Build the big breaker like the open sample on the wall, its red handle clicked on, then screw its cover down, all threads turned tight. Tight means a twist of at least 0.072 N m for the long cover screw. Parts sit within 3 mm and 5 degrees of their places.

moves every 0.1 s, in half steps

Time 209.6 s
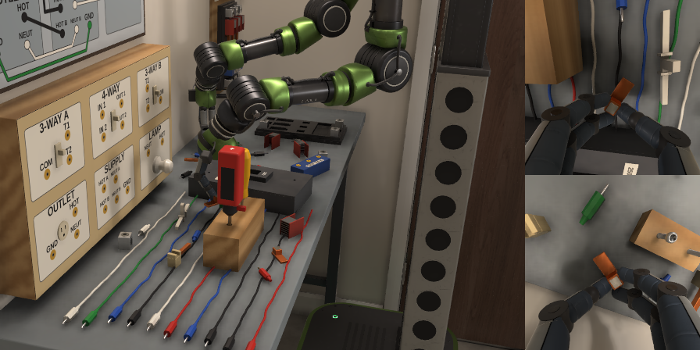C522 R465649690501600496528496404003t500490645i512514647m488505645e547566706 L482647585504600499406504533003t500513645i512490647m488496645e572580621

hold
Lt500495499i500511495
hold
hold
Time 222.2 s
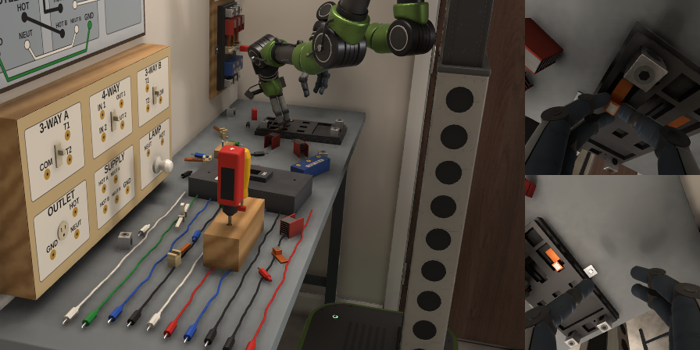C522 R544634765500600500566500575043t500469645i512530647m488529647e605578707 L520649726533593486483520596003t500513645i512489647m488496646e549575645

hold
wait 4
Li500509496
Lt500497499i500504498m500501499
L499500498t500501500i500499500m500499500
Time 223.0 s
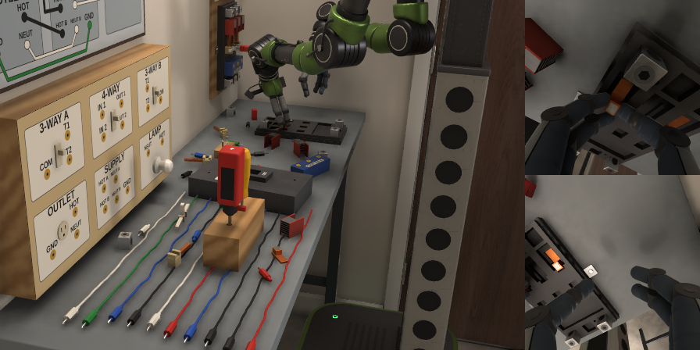C522 R544634765500600500566500575043t500469645i512530647m488529647e605578707 L520649726533593486483520596004t500513645i512489646m488496646e549575645

L497500499t500502500i500498500m500498500
Lt500503500i500498500m500497500
L499500498t500505500i500497500m500496500
hold
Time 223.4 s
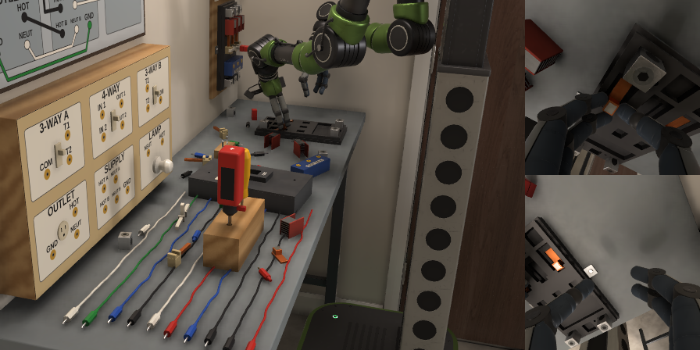C522 R544634765500600500566500575043t500469645i512530647m488529647e605578707 L520650726533593486483520596008t500514644i512486647m488493646e549575645

Lt500505501
Lt500505502m500499500
Lt500506502
hold
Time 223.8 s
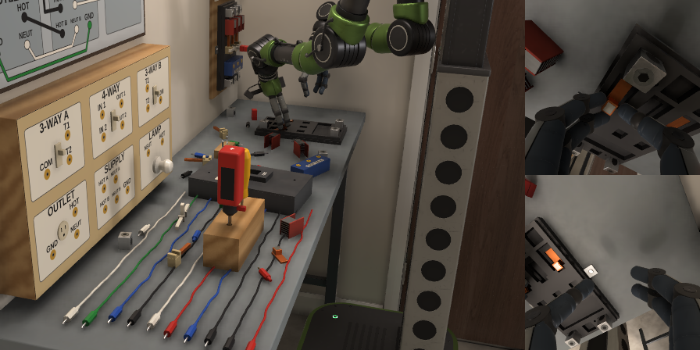C522 R544634765500600500566500575043t500469645i512530647m488529647e605578707 L520649726533593486483520596011t500515644i512484647m488491646e549575645

Lt500507502
L502500499
L502494499t500508502
L502486499
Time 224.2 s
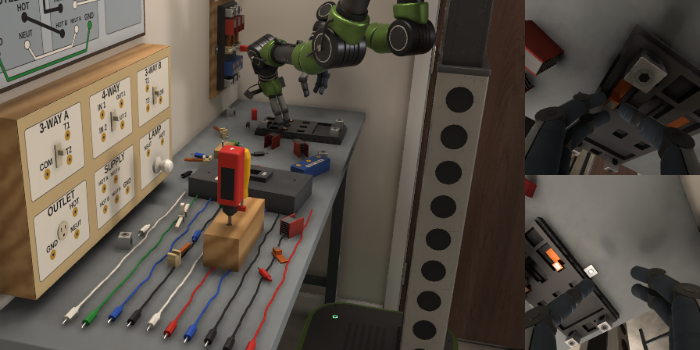C522 R544634765500600500566500575043t500469645i512530647m488529647e605578707 L520649726533593486483520596012t500516644i512484647m488491646e549575645

L502472499t500508502
L502460499t500501500m500498500
L502460499t500495500m500494501
hold
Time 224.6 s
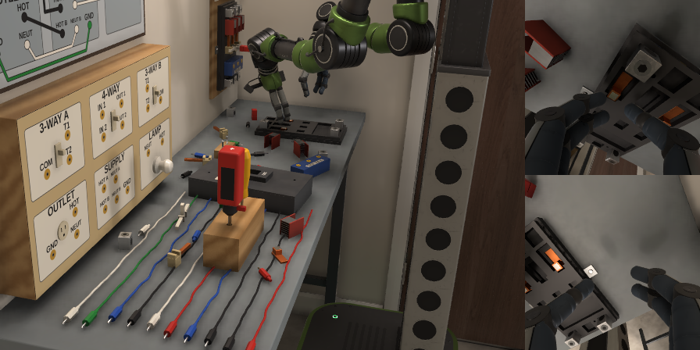C522 R544634765500600500566500575043t500469645i512530647m488529647e605578707 L520644726533593487483520596018t500522646i512484647m488489646e549575644

Lt500495500
hold
L502498499
Lm500499500
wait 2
L502498496
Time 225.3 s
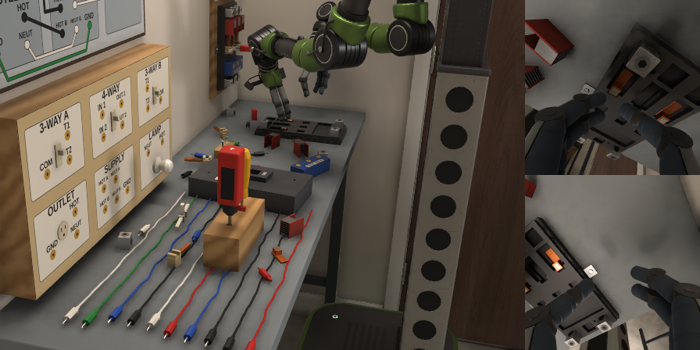C522 R544634765500600500566500575043t500469645i512530647m488529647e605578707 L520643726533593486483520596015t500517646i512484647m488484647e549575644

L501498495
hold
hold
hold
R495486491502486503500 L500480481502496499500t500505500i500496500m500496500
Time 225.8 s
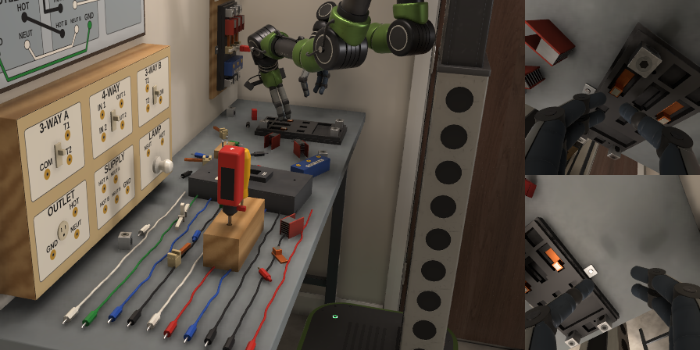C522 R544634765500600500566500575043t500469645i512530647m488529647e605578707 L520643726533593486483520596015t500517646i512484647m488484647e550575644

R487478482504470507500 L499462459502490499500t500511500i500489500m500489500
R476484468509442511500 L496454416502478499500
R470502453514422515500 L493460376503468498500
R464520444519406516500 L492472346502460496500
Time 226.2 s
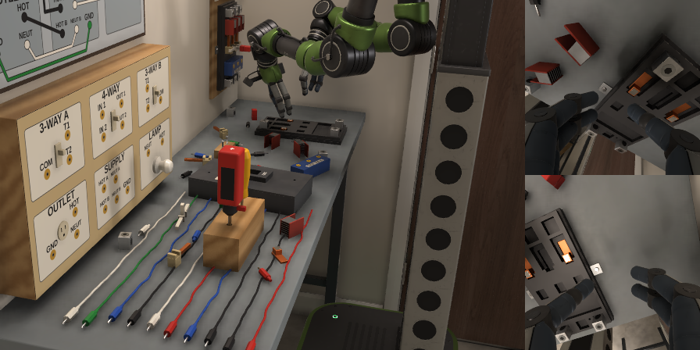C522 R541632762495600503545499589043t500469645i512530647m488529647e606578708 L519637716535593491474519595035t500527646i512475647m488475647e554578634

R463528438522398517500 L490480331503458493500
R468532438525396515500 L491486328502456492500
R473530439526396512500 L490490327499456491500
R482526439527396510500 L491492328496454489500
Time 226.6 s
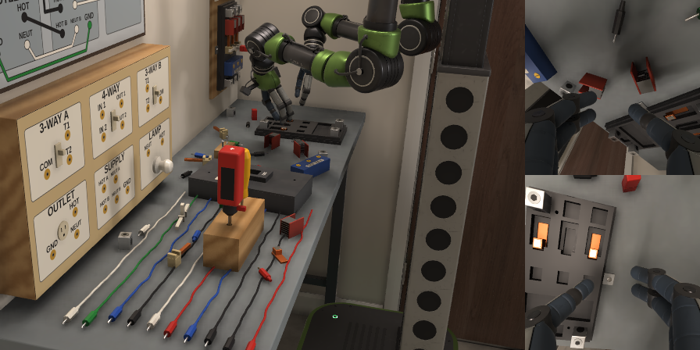C522 R535637752482598510489487599043t500469645i512530647m488529647e611578710 L517634688540592502452519586037t500528646i512473647m488473647e568580615

R489522439528396509500 L492494330491450489500
R496516439529396506500 L493496329487448487500
R501512439529396506500 L496498330485446486500
R505506439529396501500 L497500327482444485500
